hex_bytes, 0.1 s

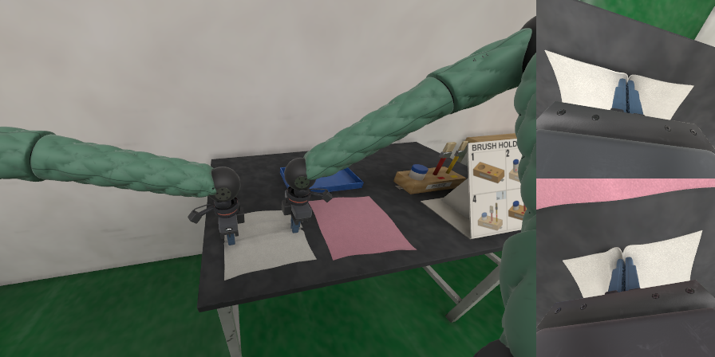R 88 493 458, 0 100 0, 22 0 -98, 3. L -113 493 410, 0 100 0, -22 0 97, 2. Base. Camera 506, 0 55 84, 100 0 0

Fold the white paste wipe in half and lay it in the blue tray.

8047FF7AE800800800F4F8008067B4800800800FD6800800800
